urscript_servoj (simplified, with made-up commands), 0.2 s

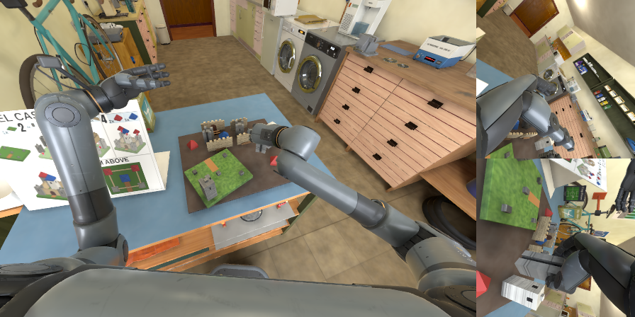R joints 25 44 -43 127 16 -55 -25, 574 -63 170, 77 -16 -62, 21 98 0, 35, tips 16 21 123, 26 73 125, 6 73 125, -14 42 56. L joints 11 22 24 132 70 -68 78, 549 240 394, 27 -96 3, -95 -26 15, 96, tips 17 13 122, 29 -106 123, 6 -107 125, -18 -107 121. Torso joints 775. Base. Head 3 52. Camera 126 5 591, 62 4 -78, 6 -100 0
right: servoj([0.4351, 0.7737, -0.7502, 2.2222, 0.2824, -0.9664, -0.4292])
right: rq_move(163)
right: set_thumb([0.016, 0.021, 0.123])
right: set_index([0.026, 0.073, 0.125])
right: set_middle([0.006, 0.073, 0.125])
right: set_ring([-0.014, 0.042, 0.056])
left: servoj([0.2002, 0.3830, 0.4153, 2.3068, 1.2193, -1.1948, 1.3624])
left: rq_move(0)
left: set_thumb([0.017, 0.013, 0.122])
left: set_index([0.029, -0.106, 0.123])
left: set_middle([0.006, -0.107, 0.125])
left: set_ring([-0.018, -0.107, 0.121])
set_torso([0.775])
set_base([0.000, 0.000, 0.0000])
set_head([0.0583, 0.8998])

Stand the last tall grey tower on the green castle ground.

right: servoj([0.4590, 0.5771, -0.8629, 2.1851, -0.0066, -1.1862, -0.2588])
right: rq_move(202)
right: set_thumb([0.019, 0.044, 0.117])
right: set_index([0.025, 0.061, 0.122])
right: set_middle([0.006, 0.061, 0.121])
right: set_ring([-0.013, 0.042, 0.056])
left: servoj([0.1994, 0.3825, 0.4162, 2.3076, 1.2207, -1.1947, 1.3616])
set_base([0.000, 0.000, -0.0003])
